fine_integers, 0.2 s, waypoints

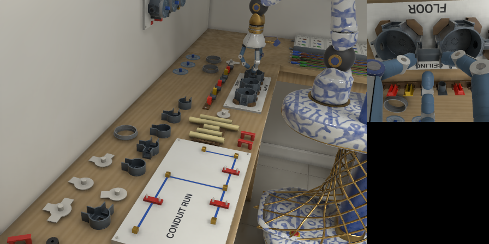R 382 -64 91, -2 0 -100, 54 84 -1, 29, tips 0 -26 146, 25 14 147, -12 7 141. Base. Camera 255 1476 655, 22 -84 -49, -96 -28 5
38248,-6375,9097,-8832,-29988,135,2890,0,-2569,14599,2460,1390,14658,-1171,654,14138,0,0,0

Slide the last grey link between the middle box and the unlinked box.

38215,-6456,9011,-8934,-29969,83,1411,-50,-1564,14226,1318,152,14076,-1173,606,14113,-1,-57,-1
